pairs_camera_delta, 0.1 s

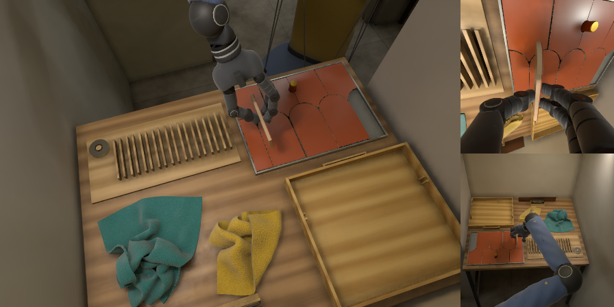R 73 -97 716, 43 62 66, 89 -40 -21, 3, tips 0 -13 176, 15 12 178, -15 13 177. Base. Camera 711, -3 -43 -90

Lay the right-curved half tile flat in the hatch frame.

position x=+51 y=-9 z=+4 rotation rx=+0.7 ry=+1.8 rz=-0.9 grip=-3 thumb thumb_x=+0 thumb_y=+18 thumb_z=-9 index index_x=+0 index_y=-14 index_z=-6 middle middle_x=+0 middle_y=-13 middle_z=-6 | base forward=+0 left=+0 turn_left=+0.0
